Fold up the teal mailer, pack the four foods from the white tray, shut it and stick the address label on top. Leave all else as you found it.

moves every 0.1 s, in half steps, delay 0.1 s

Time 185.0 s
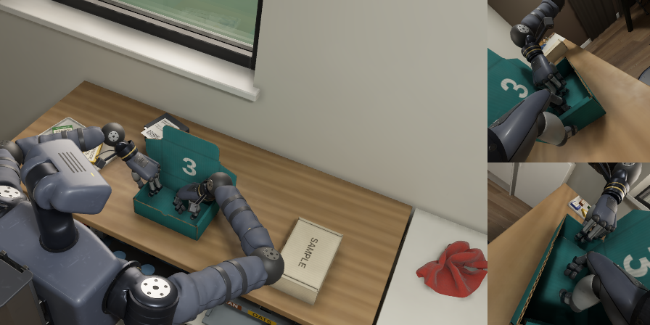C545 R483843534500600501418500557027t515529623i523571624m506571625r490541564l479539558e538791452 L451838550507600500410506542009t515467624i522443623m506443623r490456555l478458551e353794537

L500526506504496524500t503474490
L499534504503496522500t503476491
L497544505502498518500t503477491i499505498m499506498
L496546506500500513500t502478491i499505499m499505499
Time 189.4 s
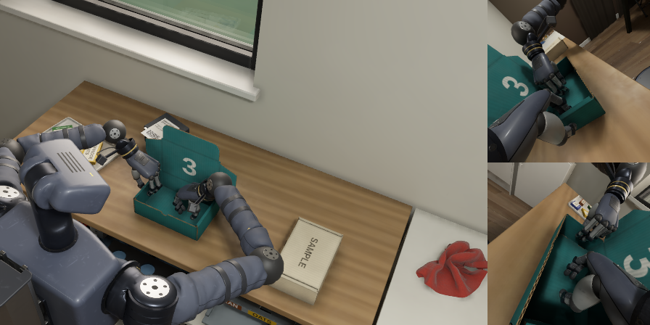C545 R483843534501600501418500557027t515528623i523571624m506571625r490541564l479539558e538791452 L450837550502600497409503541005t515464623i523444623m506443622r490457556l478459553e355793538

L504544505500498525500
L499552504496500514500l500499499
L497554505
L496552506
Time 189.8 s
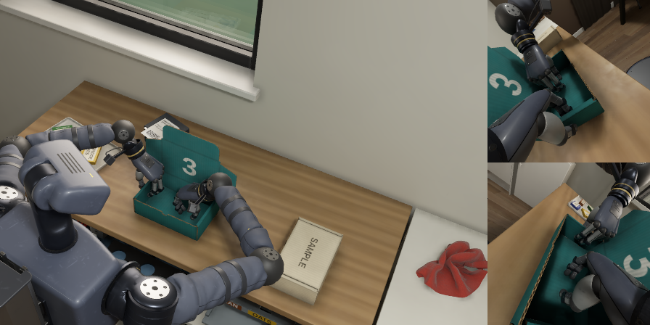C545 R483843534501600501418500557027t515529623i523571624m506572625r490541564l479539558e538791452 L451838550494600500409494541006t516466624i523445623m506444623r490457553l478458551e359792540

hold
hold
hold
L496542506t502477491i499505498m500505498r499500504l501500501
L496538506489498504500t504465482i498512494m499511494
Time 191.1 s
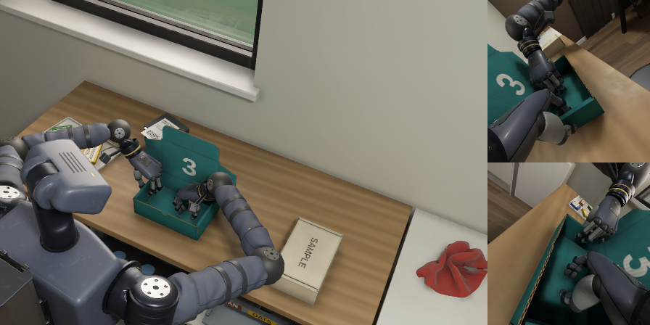C545 R483843534500600501418500557027t516528623i523571624m506571625r490541564l479539558e539791451 L450838550503600493410506542004t515465624i521446623m504446623r490456556l478458551e355793538

L498492507489496487500
L498492507490498489500
L500492506491498492500t506460478i498517492m500515491
hold
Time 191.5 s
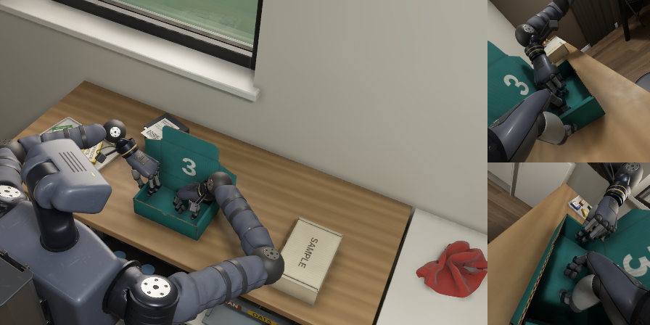C545 R484843534500600501418500557027t516528623i524571624m506571625r490541564l479539558e539791451 L450837550510599489410514542004t515465624i524446624m506446623r490456556l478458551e353795537

hold
Lt504459478i492515493
hold
hold
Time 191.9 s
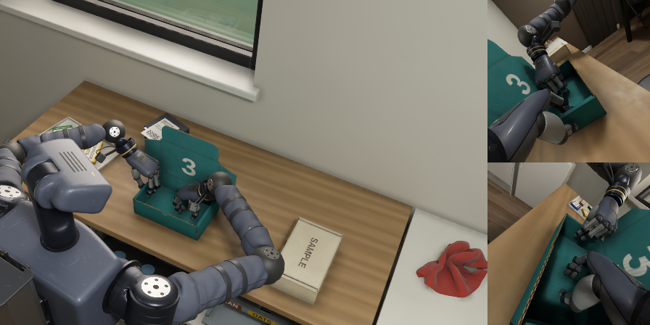C545 R483843534500600500418500557027t516528623i524571624m506571625r490541564l479539558e539791452 L450837550511599489410515541004t517465624i524446624m509446623r490456556l478458550e353795537

L504492501504498507500t503469486i497513494m496513493
L508492499511496513500t501489496i500505498m498504498r500501500
L509490497514498518500t500501500i501499500m500499500r500500501
L509490497517498520500m501500500r500499500
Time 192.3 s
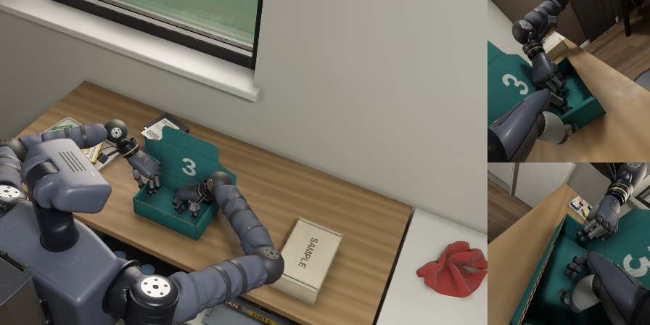C545 R483843534500600500418500557028t516528623i524571624m506571624r490541564l479539558e539791452 L450837550503600496409504541006t516467624i524446625m509445624r490457556l478458550e355793538

L508480497514500516500t501501500i500498500m501499500
L503468501508500510500t501499499m500499499
L491442511502500506500t500503499i501494500m501494500r500501501l500500501
L481428519t499507499i500491501m499490501r500500503l501502504
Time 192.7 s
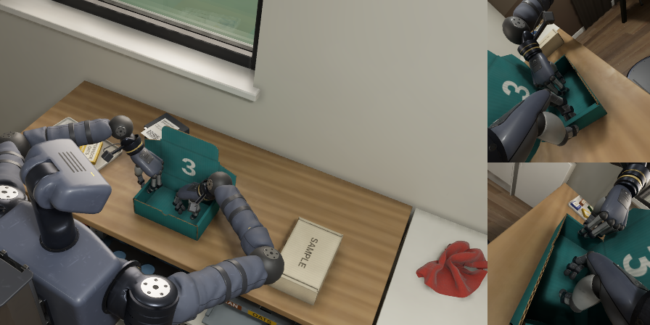C545 R483843534500600501418500557028t516528623i524571624m506571624r490541564l479539558e538791452 L450829550495600503409494541011t517469624i525442625m510442624r490456556l478458551e357788540

L486450515499500503500t499506500i500491501m499491501r500502504l501503504
Lt499502500i499494500m498494501r500503507l500501503
L503504503m498498500r500503504l500500502
Li499499500m498499500r500500502
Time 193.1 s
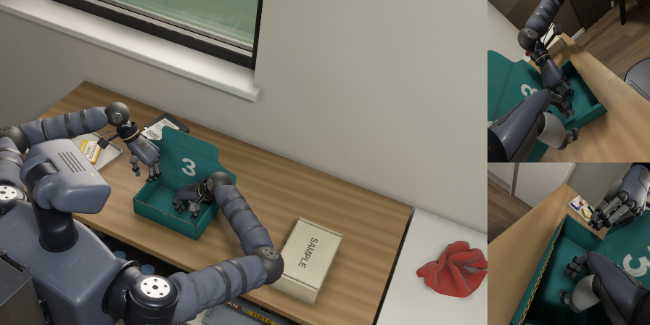C545 R483843534500600501418500557028t516528623i524571624m506571625r490541564l479539558e538791452 L448822552494600503409493541025t516474624i524434625m508433625r490459563l478460555e356785541

Lr500500502l501500502
hold
R508514497 L499510504l500500502
R508482497 L491522505500498500500r500501501l500500502
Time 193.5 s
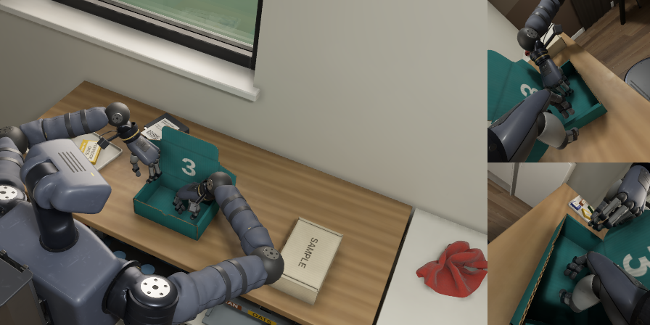C545 R484843534501600500418501557029t516527624i523572625m506572625r490541564l479539558e538791452 L447822552494600503409493541026t516474624i523433625m506433625r490459565l478460557e356785541

R506444500497502499500 L487532504500496500500
R501408502t500497500i500501500m500501500r500500502l500500501 L490534501
R499410498t500499500i500500501m501500500 L493534498l501500501e492504496
R503432497499498498500 L494548500m500499502
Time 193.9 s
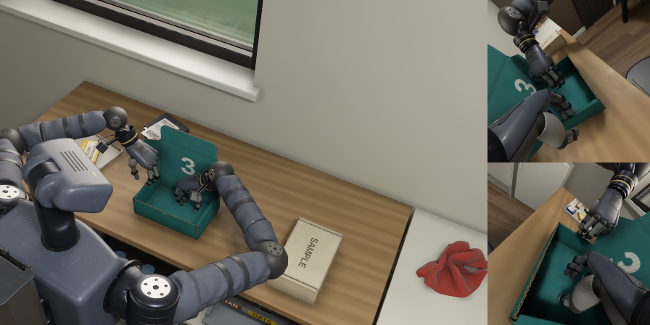C545 R484828533501600499418501558036t515522624i523573625m506573625r490541566l479539559e540784452 L446827552496600503408495539023t516474624i523435624m506435623r490460566l479460559e353787540

R523460492497494499500t500504500i500499500m500499500e511472494 L492552503m500497503
R549478482497488497500t501515497i500494498m499494498r500500498l500500499e518482479 L491550503i501495502m500494504
R570490475496484495500t500504500i500495500m500495500r499500500l500500501e524486469 L491542503i502491504m501490505
R575496471496482495500l500500501 L494532502i502488506m501486507
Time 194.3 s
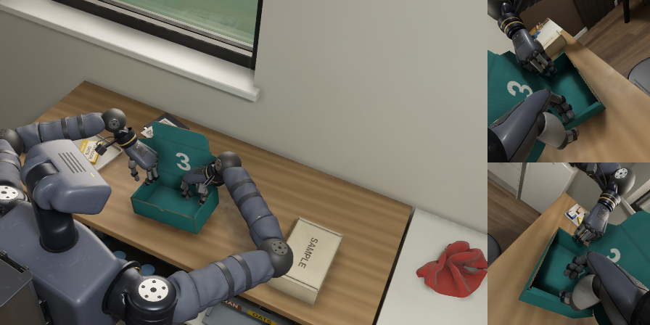C545 R493821529504600499414504551018t516534622i523568625m506568624r490541565l478539559e544779448 L446827552497600503408496539018t516474624i523440622m506441621r490460566l479460559e353787540

R561500480496486495500t500502500i500497500m500498500r500500499l501500500 L492528503i502487505m501486507
R527500493t501517494i499491497m499492497r500500497l501500497 Li502487504m501485506
R505502503497498499500t500497501i501500500m500500501r500500501l501500500 Li502489502m501487505
Ri501503501r500500502l500500501 Li502490502
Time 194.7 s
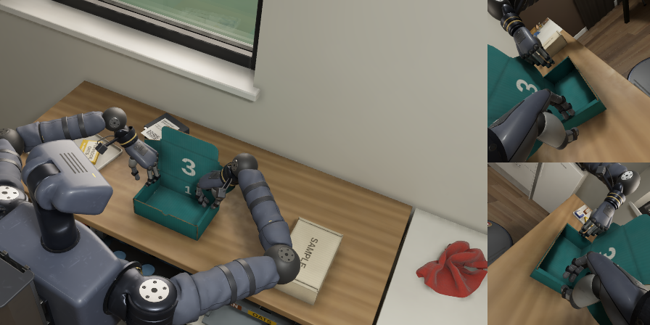C545 R501821525506600498411507545009t516539621i523562624m506563624r490540564l479539558e546779445 L446826552497600503408496539025t516473624i524433626m507434624r490460566l479460559e353786540

Rt499488503 Lm500489505
Rm500501500 Lm500490505
hold
R501504508 Li501493501
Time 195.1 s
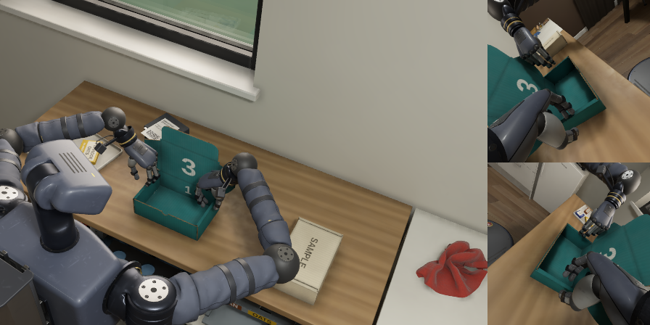C545 R501821525506600497411507545024t515527624i524566625m506567625r490540566l479539559e546779445 L446826552497600503408496539026t516474624i524432626m507433624r490460566l479460559e352786540

R503506509
Lm500490505
Lm500490506
Li500502500
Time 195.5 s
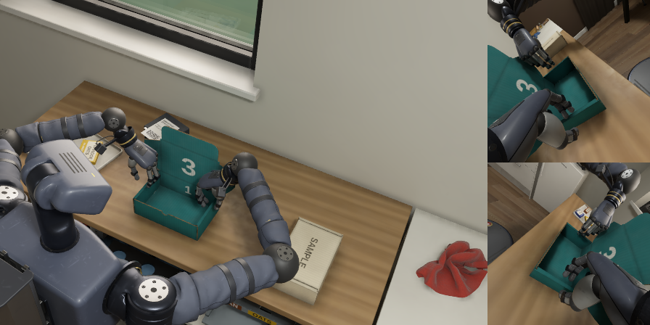C545 R501821526506600497411507545024t515527624i524566625m506567625r490540566l479539559e545779446 L447827552497600503408496539028t516474624i525426627m506434623r490460566l479460559e353787540

Li499506499
Li499506499m501486508
Lm501484508
Li500502499m501482508
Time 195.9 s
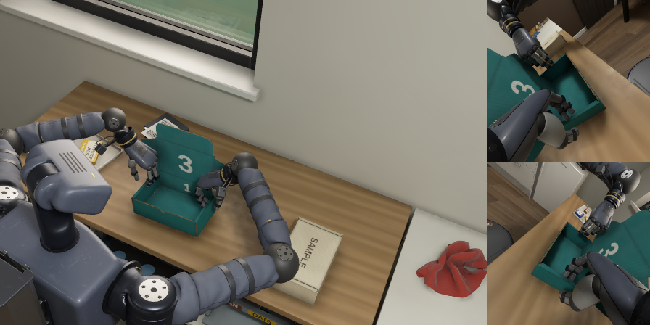C545 R501821526506600497411507545025t515527624i524566625m506567625r490540566l479539559e545779446 L446827552497600504408495539023t516474624i524432626m506439623r490460566l479460559e353787540

Lm501481508
R509512501 L494532502498500507500m501480508
R520526496 Lm501479508
R522536495 Lm501479507
R513540500 Lm501480507
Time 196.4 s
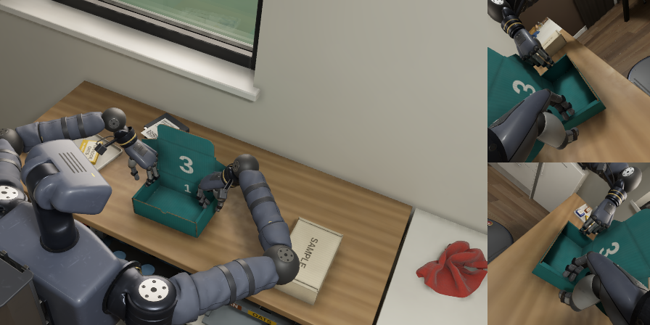C545 R503824525506600497411507545025t515527624i524568626m506567625r490540566l479539559e546781444 L446826552497600504408495539024t516474624i524433625m506435624r490460566l479460559e353786540

R507540502i499497499
R509550501
R513556500m500502501
hold
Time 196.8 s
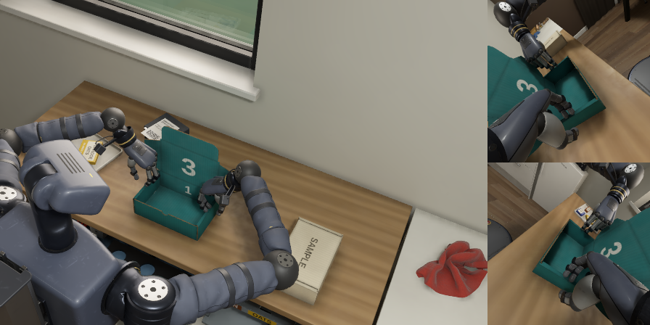C545 R503827525504600499411504545023t515527624i524565624m506563623r490540566l479539559e546783443 L446826552497600504408496538027t516473624i524432625m506432625r490460566l479460559e353786540

R516544499i499501502m501505503 Lm501486506
R515534499i499502503m501506504 Li500502500m502486506
R513532500m501506504 Lm502487506
R511532501m501506504
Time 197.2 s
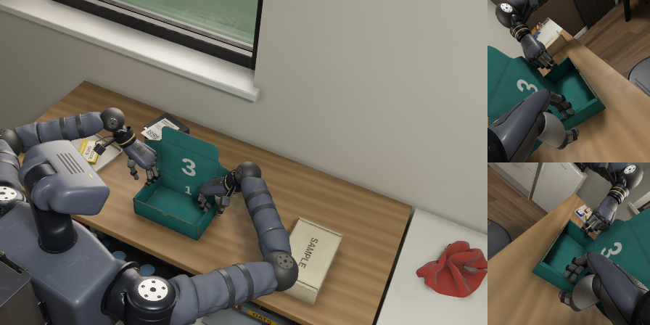C545 R503827525504600499411504545024t515527624i524566625m506565624r490540566l479539559e546783443 L446826552497600504408496538026t516474624i524433625m506432625r490460566l479460559e352787540

Rm501506503
Rm501506504 Lm501487506
Rm501507504 Li499501500
R508522504 L497530503
R506504504i500501501 L501518502
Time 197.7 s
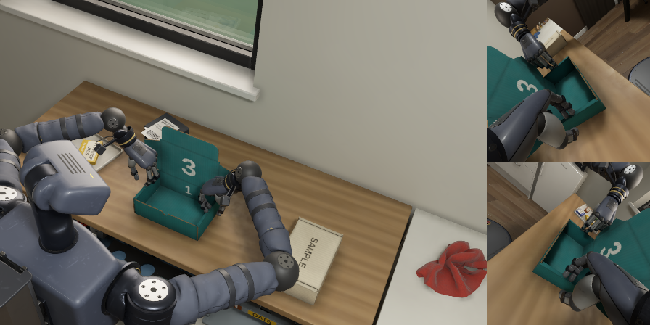C545 R503826525505600499411505545025t515527624i523567626m506566625r490540566l479539559e546782443 L446826552497600504408496539026t516474624i523433626m506432625r490460566l479460559e353786540

R503478497m501507503e504474501 L503504501
R501450483i500499500 L503488501i500501500
R504432461i500500499m499500499 L494472494i501500500m501488504
R510436440500502500500t500501500i500499499m499495498 L482456485m500504498
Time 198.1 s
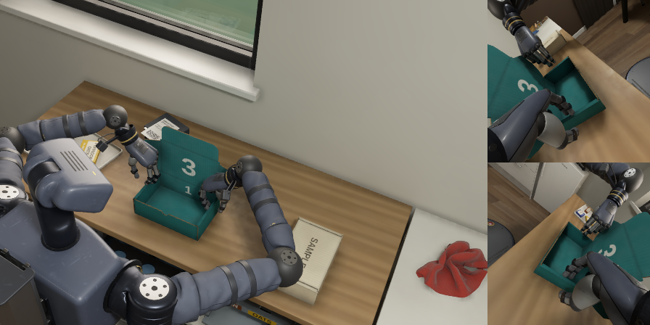C545 R504818521506600497411507545028t515527624i523567626m507572628r490540566l479539559e549777440 L446823552494600503408493539031t516474624i523434626m507421631r490460566l479460559e353785540

R524446431501508502500t500498500i500502499m499497498 L472448478i500499500m499511496
R536460429501516504500t500499500i500500499m500497498 L464450474i500498500m499510496
R548468427503524508500t500496500i500503500m500502499 L463458476497498499500t499502500i500497500m499504497
R557472424505532509500t500499500i500501500m500501500 L468462479497492497500i500498500
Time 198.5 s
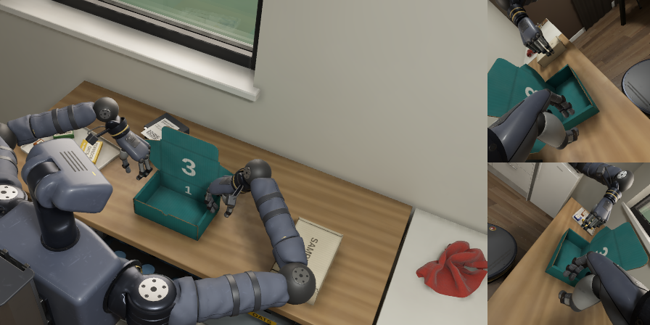C545 R511808506503600498416504555028t515525624i523568625m506568625r490540566l479539559e555774423 L439813547494600503408494538027t515474624i524432625m506432626r490460566l479460559e346781539

R565474422508540510500t500496500i500504500m500504500e517486366 L472464480497482492500t500503500i500497500m500497499
R569476421510546511500t500499500i500501500m500501500 L476466478496474489500t500501500i500499500m500498500
R571478422510550511500t500496500i500504500m500504500 L476468478495468485500t500504500i500496500m500496500
R573482428512550511500t500499500i500501500m500501500 L479470482496462480500t500501500i500499500m500499500
